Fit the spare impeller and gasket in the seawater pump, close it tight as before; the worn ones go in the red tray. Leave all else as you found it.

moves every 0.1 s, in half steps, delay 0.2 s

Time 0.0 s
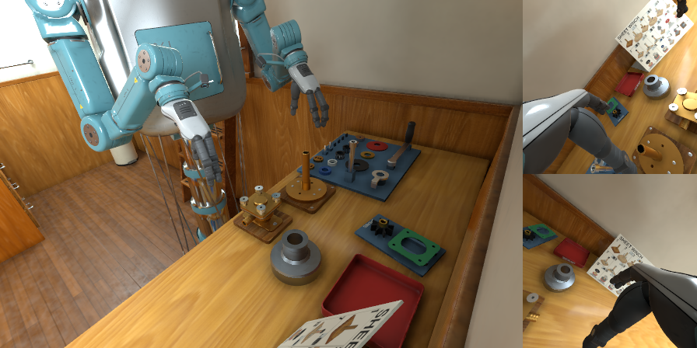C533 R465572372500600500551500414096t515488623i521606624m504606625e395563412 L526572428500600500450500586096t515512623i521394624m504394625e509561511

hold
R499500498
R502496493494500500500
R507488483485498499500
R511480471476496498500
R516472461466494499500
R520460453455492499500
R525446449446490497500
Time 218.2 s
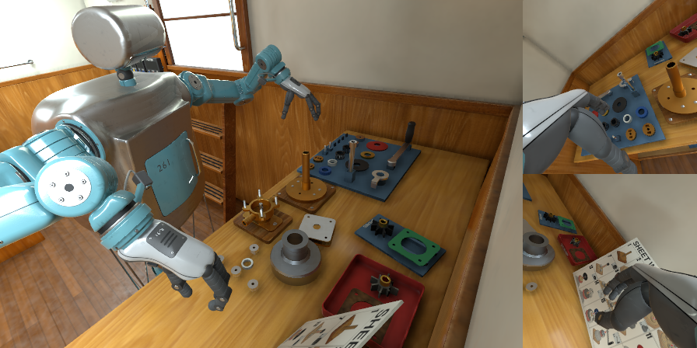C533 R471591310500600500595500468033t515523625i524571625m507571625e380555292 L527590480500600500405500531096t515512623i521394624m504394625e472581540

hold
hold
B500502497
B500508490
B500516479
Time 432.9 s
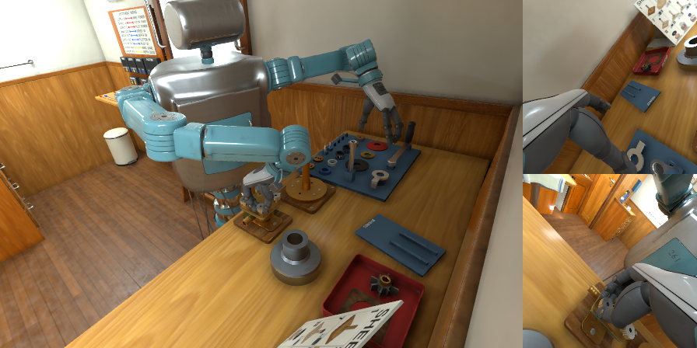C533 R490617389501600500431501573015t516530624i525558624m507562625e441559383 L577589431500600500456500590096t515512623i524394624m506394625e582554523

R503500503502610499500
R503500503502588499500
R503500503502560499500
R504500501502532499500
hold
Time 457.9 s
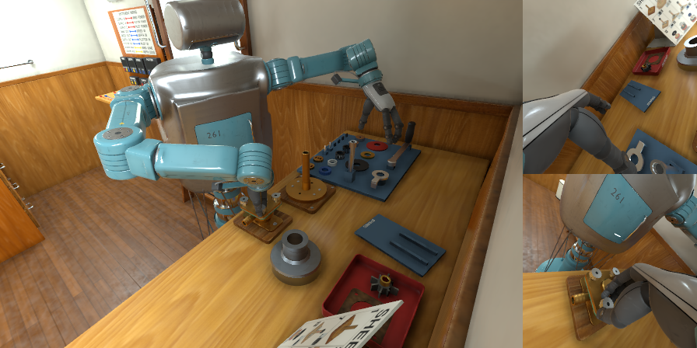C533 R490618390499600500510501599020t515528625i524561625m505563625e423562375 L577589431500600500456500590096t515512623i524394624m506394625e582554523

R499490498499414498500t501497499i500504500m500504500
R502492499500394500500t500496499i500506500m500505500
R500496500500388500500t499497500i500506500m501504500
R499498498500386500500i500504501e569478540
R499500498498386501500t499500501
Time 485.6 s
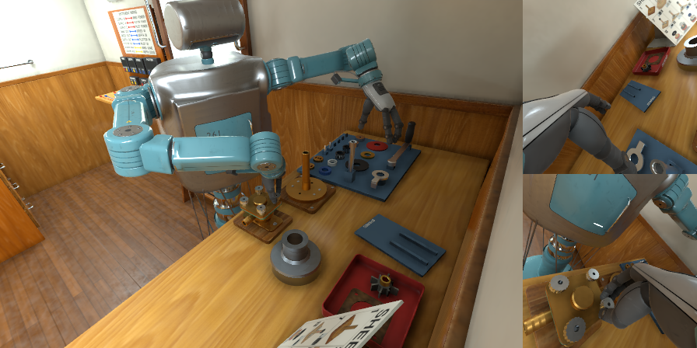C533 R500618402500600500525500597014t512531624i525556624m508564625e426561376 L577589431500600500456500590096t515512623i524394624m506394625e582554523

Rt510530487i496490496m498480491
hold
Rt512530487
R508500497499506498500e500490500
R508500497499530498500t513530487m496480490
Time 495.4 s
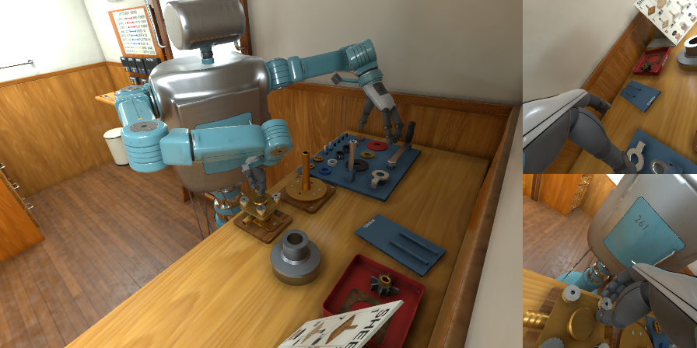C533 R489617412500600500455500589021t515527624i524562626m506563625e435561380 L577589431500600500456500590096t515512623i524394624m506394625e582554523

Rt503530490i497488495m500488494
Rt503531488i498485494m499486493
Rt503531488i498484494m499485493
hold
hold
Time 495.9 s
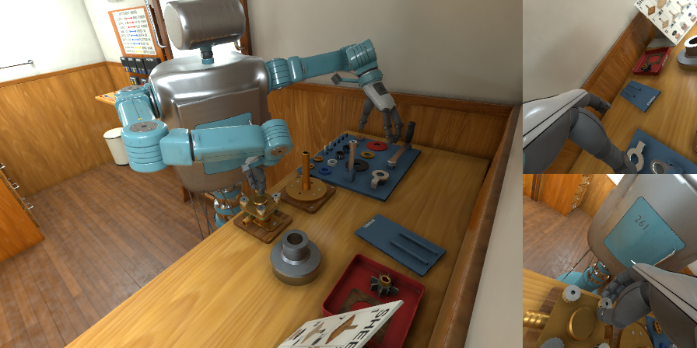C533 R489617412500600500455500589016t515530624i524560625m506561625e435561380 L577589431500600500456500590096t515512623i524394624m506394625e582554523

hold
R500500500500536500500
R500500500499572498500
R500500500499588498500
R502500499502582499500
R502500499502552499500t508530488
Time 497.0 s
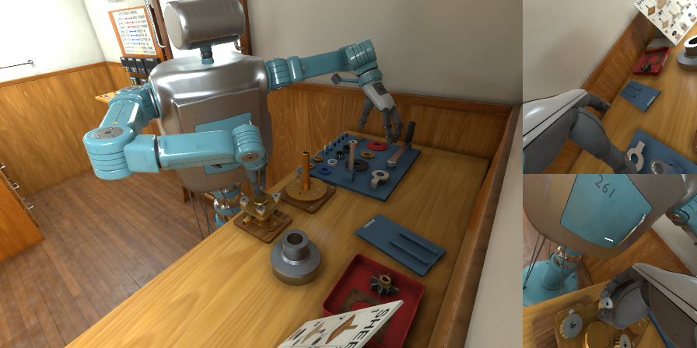C533 R488617412500600499518500598015t513530624i525559625m505561625e419561374 L577589431500600500456500590096t515512623i524394624m506394625e582554523

R502500499500542500500e466482493
R502498499500532500500
R504500499
hold
hold
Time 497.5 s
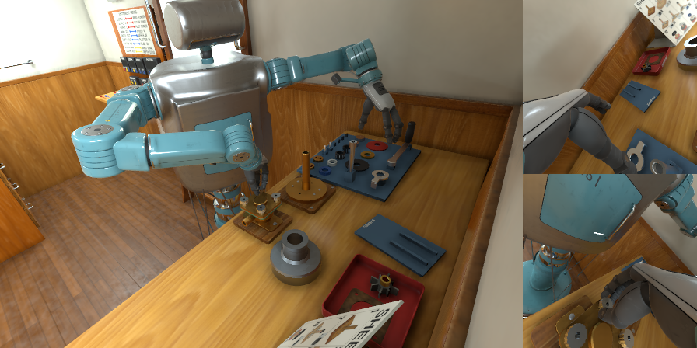C533 R488617413500600500538500593015t512530624i524559625m505561625e414558373 L577589431500600500456500590096t515512623i524394624m506394625e582554523

R504500499499526498500t509530488
R504500499499546498500
R501498497500534500500
hold
hold
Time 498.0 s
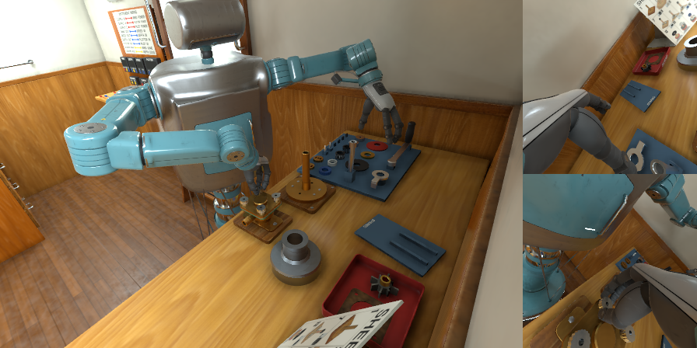C533 R489617412500600500556500583015t512530624i524559625m505561625e410556372 L577589431500600500456500590096t515512623i524394624m506394625e582554523

hold
Rt508523492i497489496m500489495
Rt503508498i499496499m500496499
Rt500499500i500501500m500501500
Rt500499500i500501500
Rt500498500i500502500m500501500
Rt501498500i500502500m500502500
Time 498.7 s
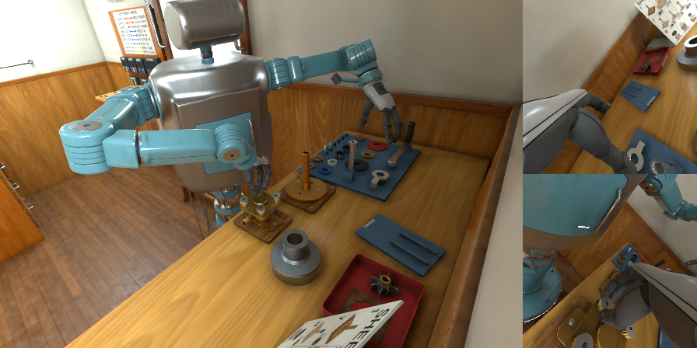C533 R489617412500600500558500582019t511528624i525562625m506563625e410556372 L577589431500600500456500590096t515512623i524394624m506394625e582554523

Rt501495500i500506500m500505500
Rt502496500i499508499m500506499
Rt502497500i499507500m501505500
Rt502499500i499503500
hold
R499500503500494500500
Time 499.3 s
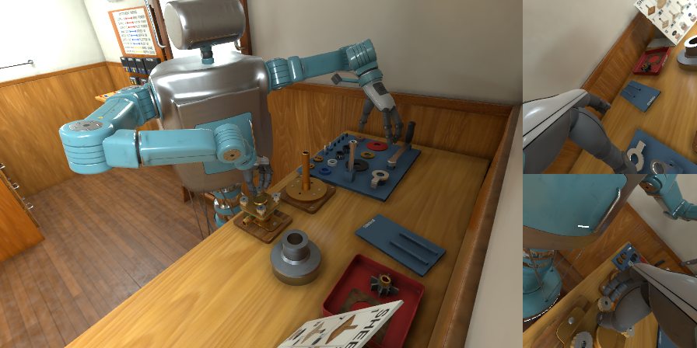C533 R489617412500600500558500582031t513524624i524570625m506569625e410556372 L577589431500600500456500590096t515512623i524394624m506394625e582554523

R499498503500482500500
R498494501500450500500
R500492500500418500500
R500496500500402500500
R500504500500400500500t501502500i500498500m500497500
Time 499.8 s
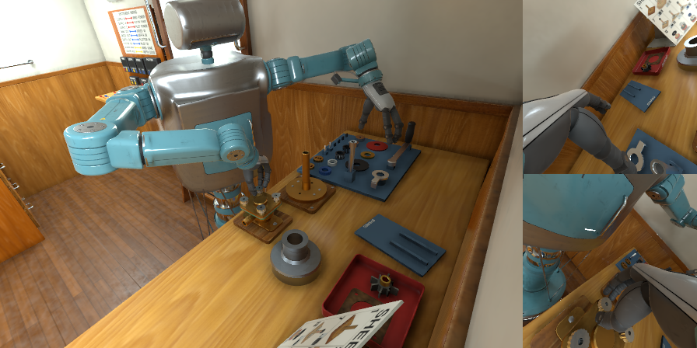C533 R488617412500600499543500590032t514523624i523570625m507570625e413557373 L577589431500600500456500590096t515512623i524394624m506394625e582554523

R501506502500414500500t501505500i500496500m500495500
R501508502500434500500m500495500
R500506500498462501500i500496500m500495500
R500502500t500498500i500496500m500495500
Ri500496500m500495500
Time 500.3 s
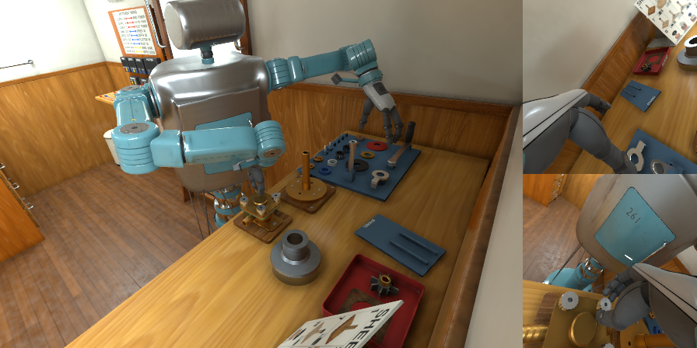C533 R489617412501600501465500594025t515527624i523567625m507566625e432561378 L577589431500600500456500590096t515512623i524394624m506394625e582554523

R500500500500506500500i500496500m500494500
R502500499500536500500i500496500m500500499
R501500497500570500500i500496500m500501499
R501500497500586500500t500506499i500498499m500495498
R501500497500584500500t502518496i499493497m499488496
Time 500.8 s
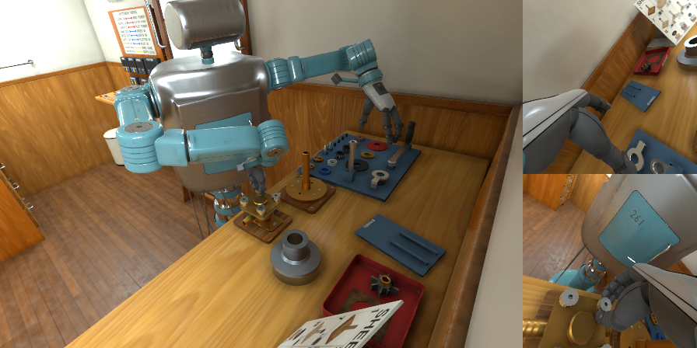C533 R489617413500600500475500597022t515525624i524562625m507562626e428561377 L577589431500600500456500590096t515512623i524394624m506394625e582554523

R501500497500554500500t503528490i498488495m499483493
Rt504529489i497487495m498482492
Rt506529489i497486495m498481491
R502500499501502497500m498480491
hold
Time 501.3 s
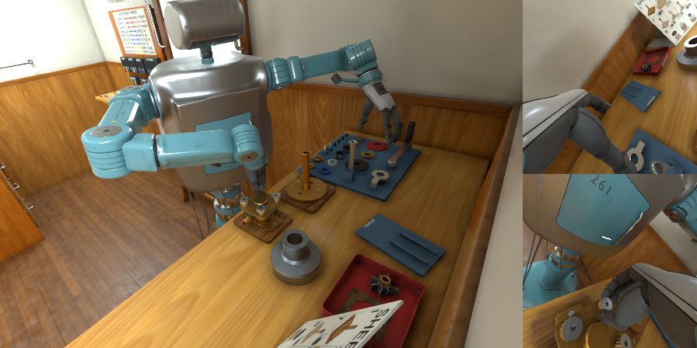C533 R488617413499600499522501598016t512529623i524559624m505561626e418560374 L577589431500600500456500590096t515512623i524394624m506394625e582554523

Rm503484492
R502500499500506500500
R502500499498526501500
R496500499499542503500i496484494m498486493
R493500498501532502500
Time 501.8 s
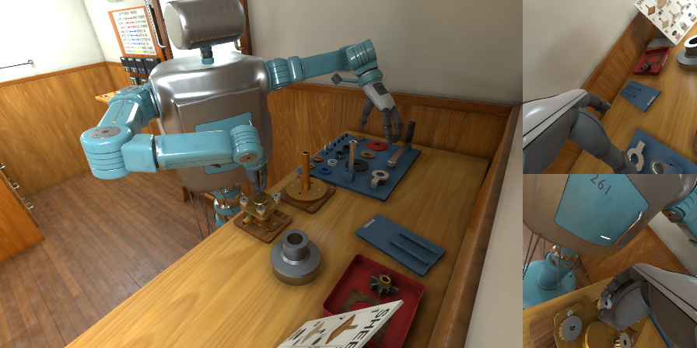C533 R489617412501600500524500597015t515529624i524561625m507557625e418560374 L577589431500600500456500590096t515512623i524394624m506394625e582554523

hold
R497500499500504500500
Rt509529488m500485492
hold
R497500499500506500500
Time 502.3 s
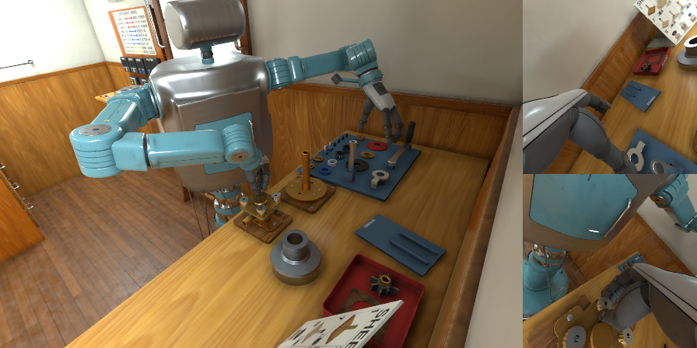C533 R489617412500600500543500590015t511529623i523561625m505558625e413558373 L577589431500600500456500590096t515512623i524394624m506394625e582554523

R497500499500528500500
R496500499500546500500
R496500499500536500500
R497500499501516502500t511528489i498484493m498483491
hold
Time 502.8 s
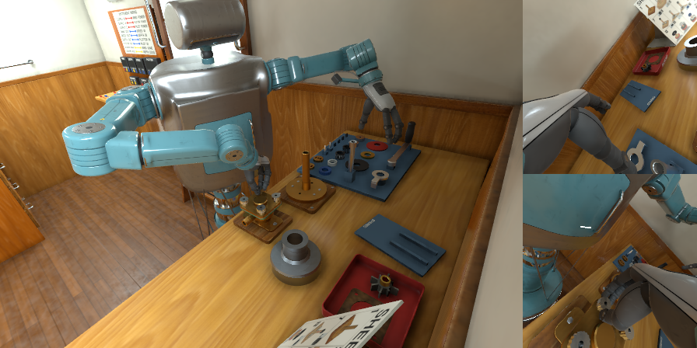C533 R489617412501600500558500581015t510530623i523561625m507559626e410556372 L577589431500600500456500590096t515512623i524394624m506394625e582554523

hold
Rt509522493i498488496m502489495
Rt503507498i499496499m502497499
Rt499499500i499500500m501502501
Rt499498500i499501500m499502500
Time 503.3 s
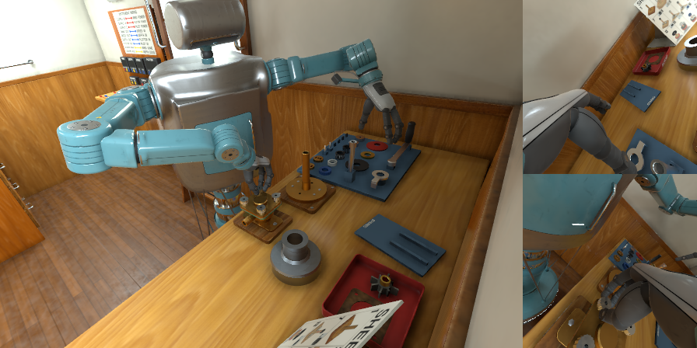C533 R489617412500600500563500577014t512530623i525561625m505557625e409555372 L577589431500600500456500590096t515512623i524394624m506394625e582554523

Rt500498500i499501500m499503500
Rt500498500i499501500m500503500
Rt501495500i499505499m500508500
Rt502495500i500508499m501511499
Rt503497501m502508500
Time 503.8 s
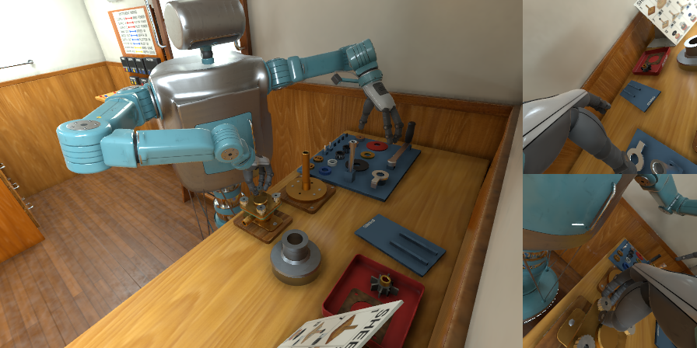C533 R489617412500600500564500577020t511527623i524563626m504561626e409555372 L577589431500600500456500590096t515512623i524394624m506394625e582554523

Rt503500501i500503501m502503500
hold
R498498501500494500500
R498496501500482500500t501500500i500499500
R501494502500448500500
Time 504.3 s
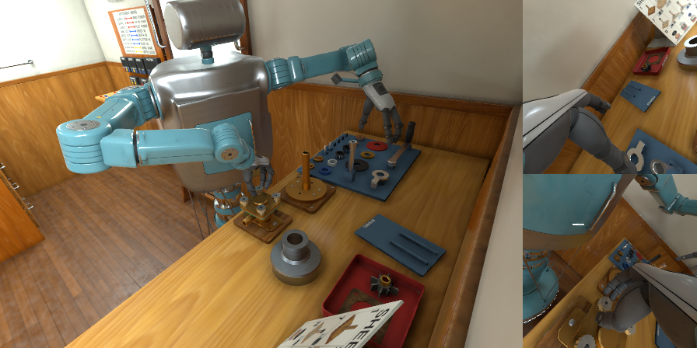C533 R489617412500600500563500577032t514524624i524571626m506571625e409555372 L577589431500600500456500590096t515512623i524394624m506394625e582554523

R500492500498416501500
R500496500500400500500
R501504502500398500500
R501508502500412500500
R501508502500432500500t500502500i500496500m500497500
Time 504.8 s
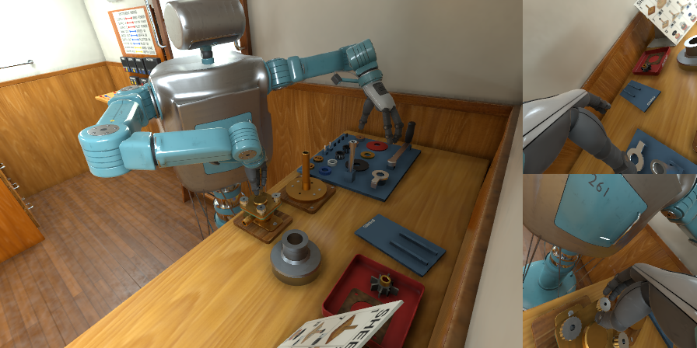C533 R489616412500600500505500600032t515524624i524570626m506570625e424560376 L577589431500600500456500590096t515512623i524394624m506394625e582554523

R500506500500462500500t500504500i500494500m500495500
R499502498498486501500i500494500m500495500
Rt500504500i500494500m500495500
R500500500t500499500i500494500m500495500
Rt500498500i500494500m500495500
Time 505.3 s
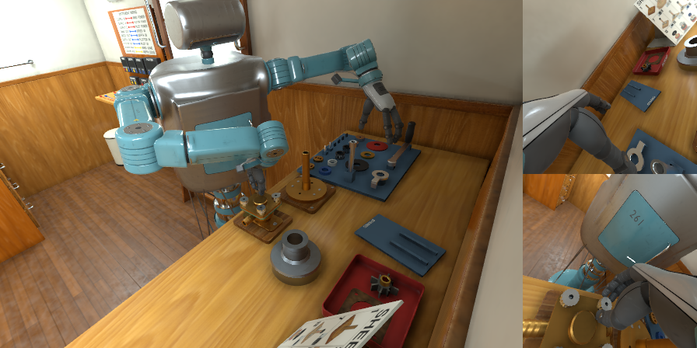C533 R489617412500600500464500593024t515527624i524565626m506566625e433561379 L577589431500600500456500590096t515512623i524394624m506394625e582554523

Ri500499499m500495500
Rt501509498i499494498m500497498
Rt503526492i498487495m500489494
Rt505540483i496479491m499482490
Rt504534486i496481492m499484492
Rt504529488i497483493m499486493
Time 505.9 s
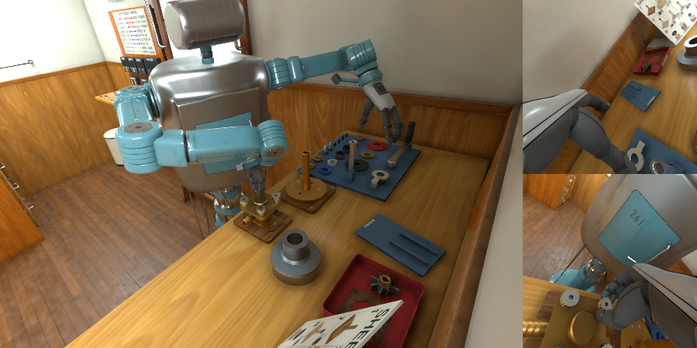C533 R489617412500600499464501593016t515529624i524559625m507561625e433561379 L577589431500600500456500590096t515512623i524394624m506394625e582554523

Rt505533486i497481492m499484492
Rt506537482i496479490m499482490
R500500500500506500500t505531487i497482493m499485493
R503500501500534500500t505533485i499480491m499484492
R502500499500564500500t506538482i500477490m498482491
R502500499501578497500t508541479i496477489m498480489
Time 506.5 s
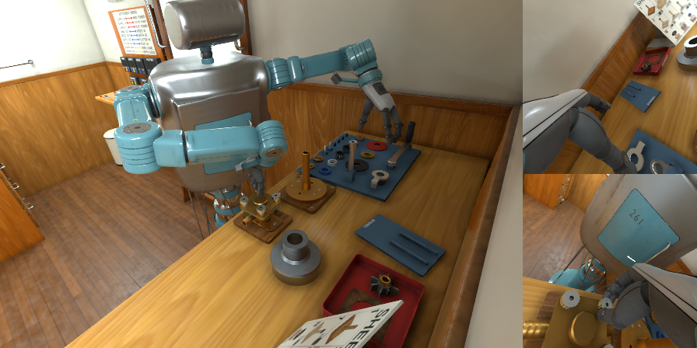C533 R488617412500600499468501595016t514529624i522560626m507561625e432561378 L577589431500600500456500590096t515512623i524394624m506394625e582554523

R504500499499576498500
R504498499500550500500t514541479i500476489
R500498500502520499500i494479490m501482490
Rt515538480i493478489m501485492
R500498500
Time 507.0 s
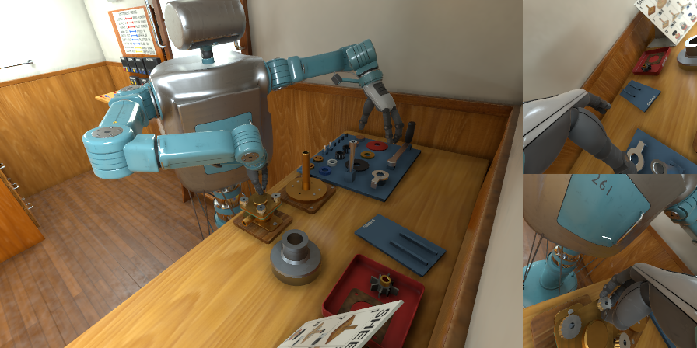C533 R489617412500600499522501598011t507532622i525559625m504558623e419560374 L577589431500600500456500590096t515512623i524394624m506394625e582554523

Rt518538480i496475488
hold
R496500499498514501500
R494500500499538503500
R494498502501540502500
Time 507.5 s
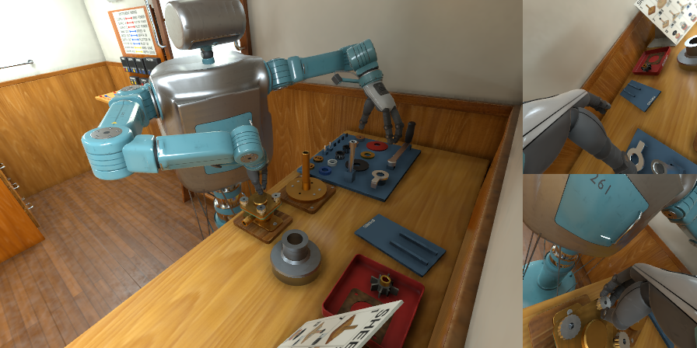C533 R490617412501600500526500597011t509532622i527560625m506557623e417560374 L577589431500600500456500590096t515512623i524394624m506394625e582554523

R494498502500522500500t517538480i491474488
hold
Rt518538479i491475487m499483491
hold
R496500501500514500500t519539479i492474486e491486499
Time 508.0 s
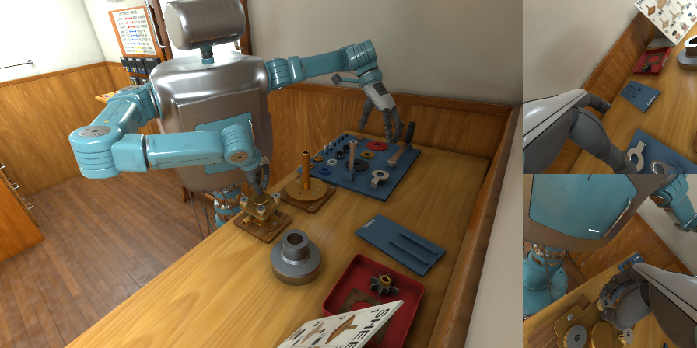C533 R489617412501600500543500590012t509532623i527559625m507559624e413559373 L577589431500600500456500590096t515512623i524394624m506394625e582554523

R492500501501538502500
R492500501501540502500
R492500501500522500500t519540478m495483491
hold
hold
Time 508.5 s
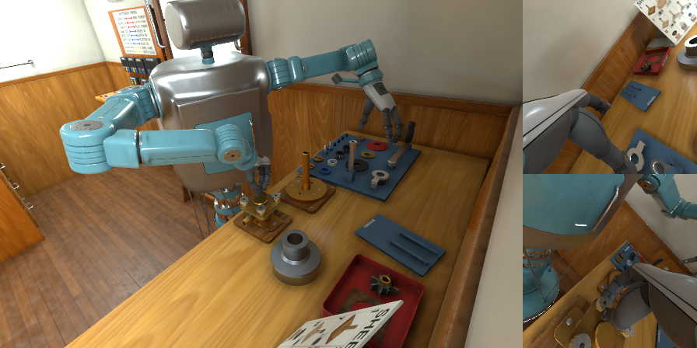C533 R490617412501600500561499579012t509532623i524560625m509558624e410556372 L577589431500600500456500590096t515512623i524394624m506394625e582554523

R495498504499502503500t521539478i495470485m503495498
Rm504498500
hold
Ri494468484m501494497
Rt511521492i497483493m500497498
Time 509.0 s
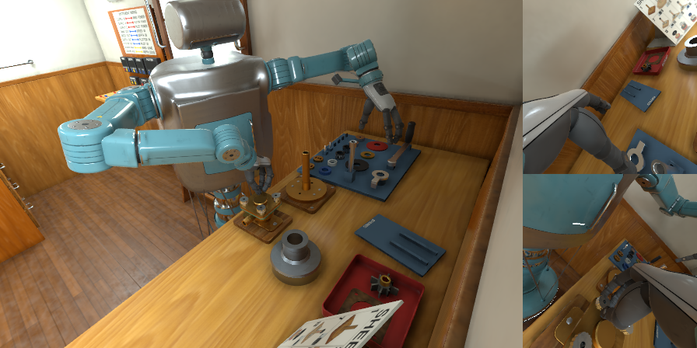C533 R490617411501600500562500578009t511533623i525562626m505553622e409555372 L577589431500600500456500590096t515512623i524394624m506394625e582554523

Rt499500500i501500500m499500500
Rt499499500i501501500m499501500
Rt500499500i500501500m499502500
Rt501499500i500502500m499502500
R493502505t501498500i500502500m500502500
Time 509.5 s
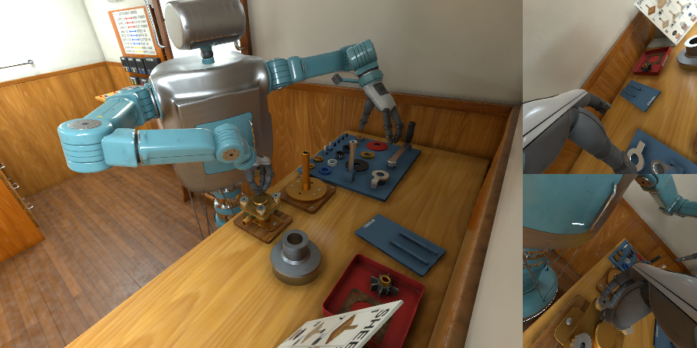C533 R490617412501600500562500578014t509531623i525564626m504554623e409555372 L577589431500600500456500590096t515512623i524394624m506394625e582554523

Rt504492500i500507499m500511501
Rt505490501i499507499m501516502
Rt505493501i499505499m502517501
Rt502498501i499501500m502507501
Rt501501501m502500501
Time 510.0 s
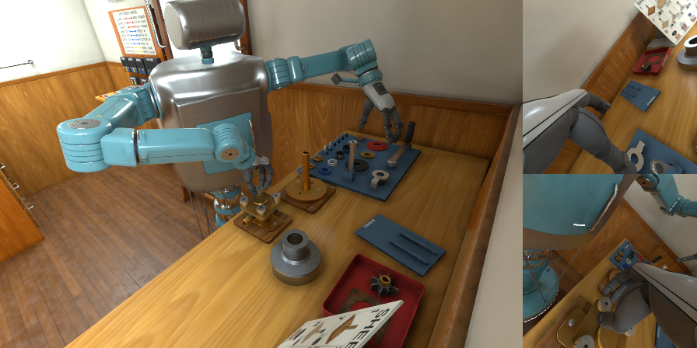C533 R489617412500600500562500578032t513522623i524571625m504568624e409555372 L577589431500600500456500590096t515512623i524394624m506394625e582554523

hold
hold
hold
hold
R500490500
R500480500
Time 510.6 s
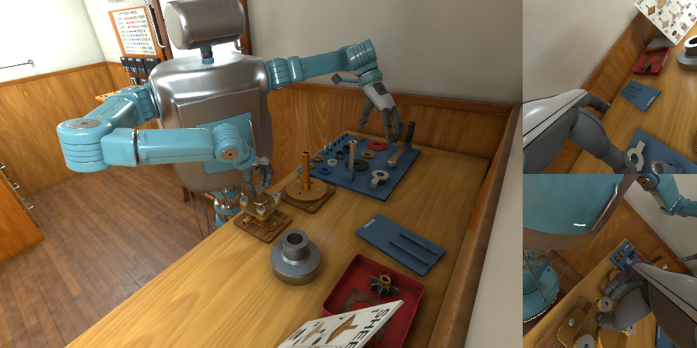C533 R489617412500600500562500578034t515522625i524571626m507571625e409555372 L577589431500600500456500590096t515512623i524394624m506394625e582554523

R500472500
R499468498500496500500
R489476487500470500500
R479490476500444500500
R476496472500430500500
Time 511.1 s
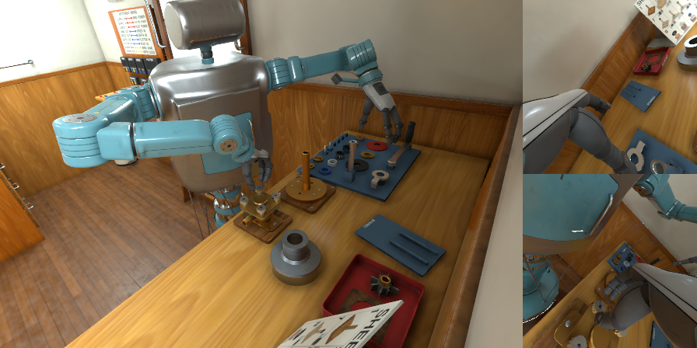C533 R488611412500600499559501581034t515522625i524571626m507571625e409552373 L577589431500600500456500590096t515512623i524394624m506394625e582554523

R475496471500426500500
R472502467500416500500
R469510466500412500500
R476522472498428501500
R483532481499450503500
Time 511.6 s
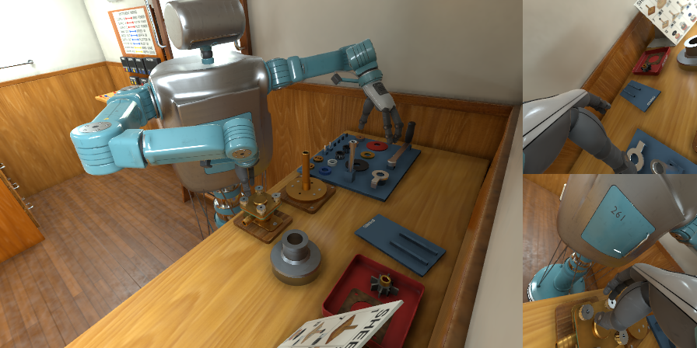C533 R480611403501600500487500599034t515522625i524571626m507571625e417558374 L577589431500600500456500590096t515512623i524394624m506394625e582554523

R490530491499474503500
R497522497t500504500i500497500m500497500
R500514500t500506500i500494500m500495500
Rt500506500m500494500
Rt500506500i500494500m500494500
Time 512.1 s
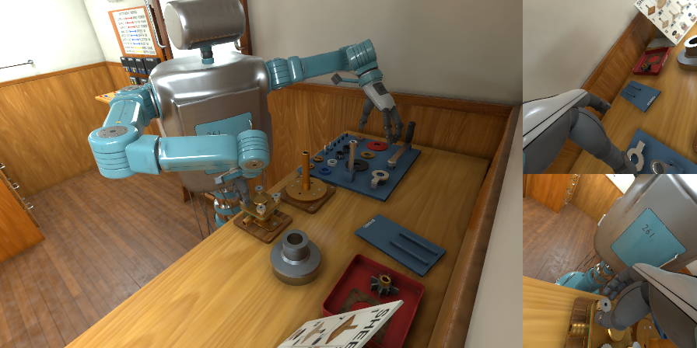C533 R478617400500600500464500593030t515524625i524569626m507569626e421561375 L577589431500600500456500590096t515512623i524394624m506394625e582554523

Rt500500499i500494500m500494500
Ri500494500m500494500
Rm500499500
Rt502519495i499493497m499493496
Rt504536486i497486493m499486492
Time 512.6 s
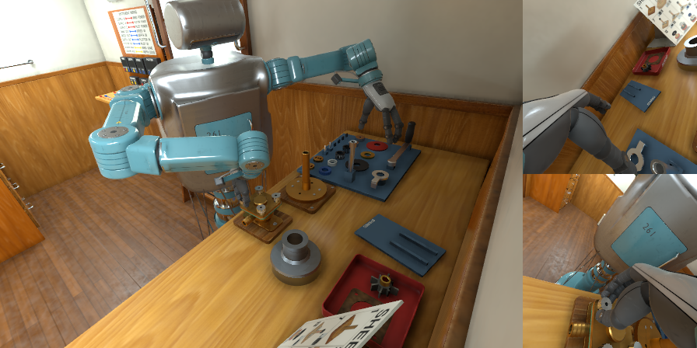C533 R478617401500600500464500593021t515526624i524561626m507562626e421561375 L577589431500600500456500590096t515512623i524394624m506394625e582554523

Rt506546477i496479490m498480489
Rt504541480i497480491m499481490
R501498502t504538482i497480492m501484492
Rt504541479i496479491m503483491
Ri495479491
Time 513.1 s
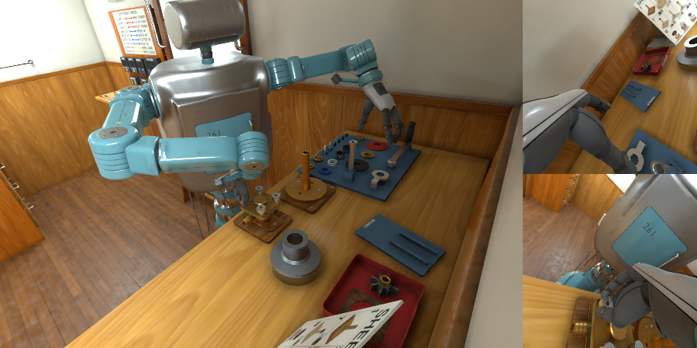C533 R478617400500600500464500593014t517531624i525560625m505560624e422561375 L577589431500600500456500590096t515512623i524394624m506394625e582554523

Ri497477490
R502498506500504500500t503540479
R501498504499534498500
R503498503499566498500t500540479i503475489
R503498501502582499500
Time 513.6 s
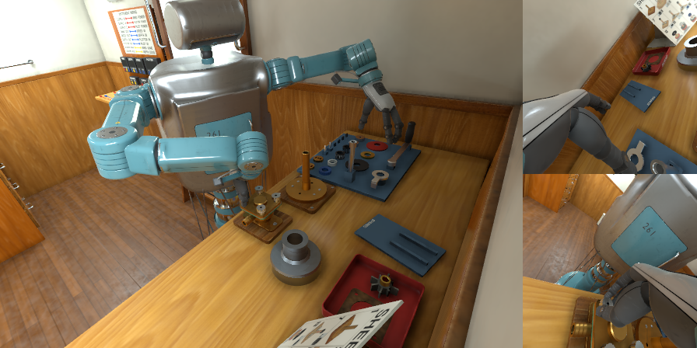C533 R478617400500600499473501596013t518531624i516563625m500557623e419561374 L577589431500600500456500590096t515512623i524394624m506394625e582554523

R503500501502580499500
R503500501502550499500t502540478m505484491
R501498504
R501498504500502500500
hold
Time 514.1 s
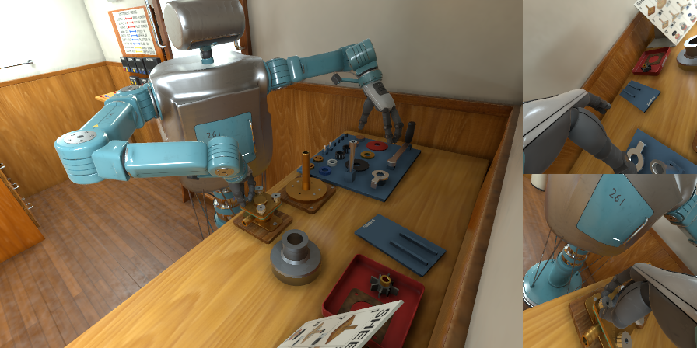C533 R478618400500600500525500597011t511532623i525561625m500557623e406561372 L577589431500600500456500590096t515512623i524394624m506394625e582554523

hold
R501498504500524500500
R503498503500544500500
R503498503499532498500
R503498501499512498500t510539480m505482490
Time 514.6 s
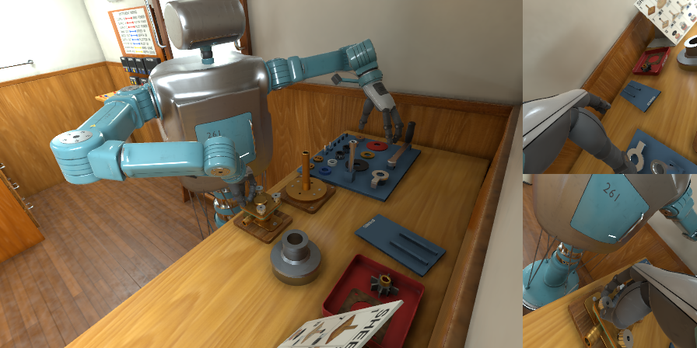C533 R478618400500600500541500591011t509533623i525560625m500557623e402560372 L577589431500600500456500590096t515512623i524394624m506394625e582554523

hold
hold
R503498501498524501500i495478489m502482490
R503498501498544501500
R500498500500534500500t512540479m500483491
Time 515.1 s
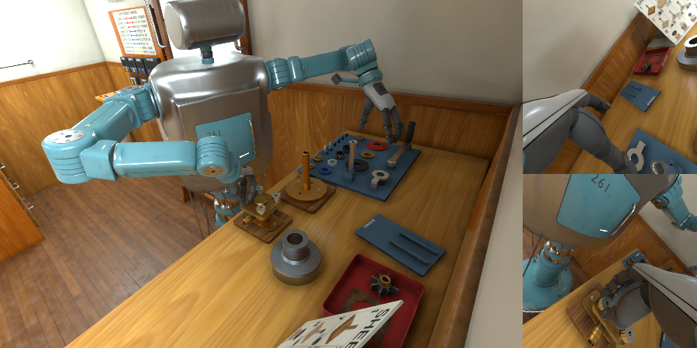C533 R478618400500600500548500588012t508532623i525559625m504559624e400560372 L577589431500600500456500590096t515512623i524394624m506394625e582554523

Rt513540479m497486493
hold
Ri503477490m500485492
Rt511531487i503480492m500488494
Rt503511497i499494498m499496498
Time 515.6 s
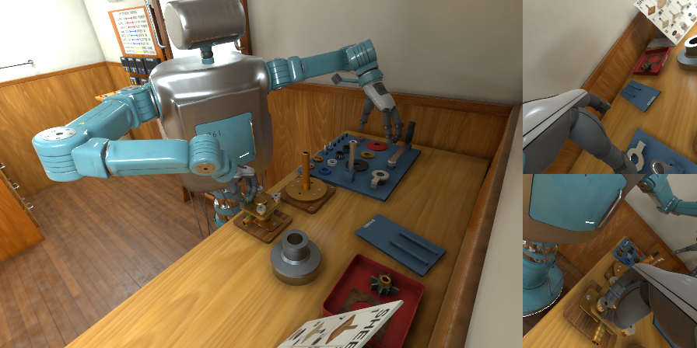C533 R479617400500600500564500577013t507532623i518561625m505558624e396558372 L577589431500600500456500590096t515512623i524394624m506394625e582554523

Rt501496501i491502500m499502501
Rt502495501i495502500m499503501
Rt503496501i496502500m500503501
Rt503496500m500503500
Rt504493501i499505500m500506500
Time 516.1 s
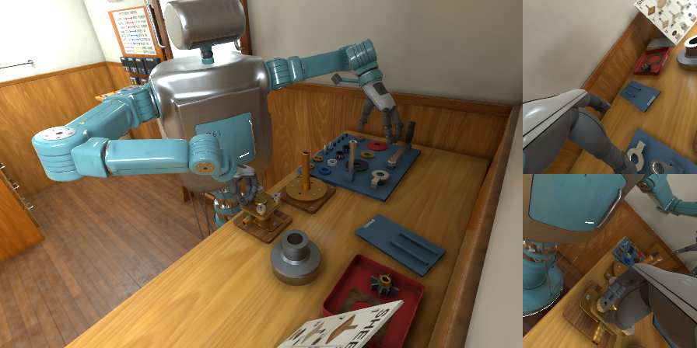C533 R479617400500600500564500577017t505531623i518564625m505560624e396558372 L577589431500600500456500590096t515512623i524394624m506394625e582554523

Rt507491501i502508500m501509500
Rt507495501i504506500m501509501
Ri504502500m501504501
Rt503501501i503498500
Ri503498500
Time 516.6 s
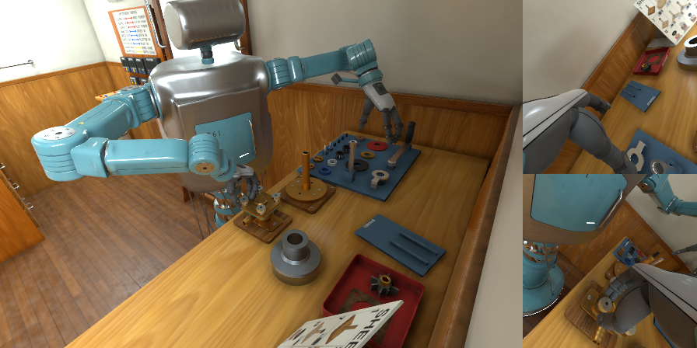C533 R478617400500600500564500577034t513523624i521572625m506570625e395558372 L577589431500600500456500590096t515512623i524394624m506394625e582554523

hold
hold
hold
R500492500t501499500i500501500m500501500
R500482500
R500472500
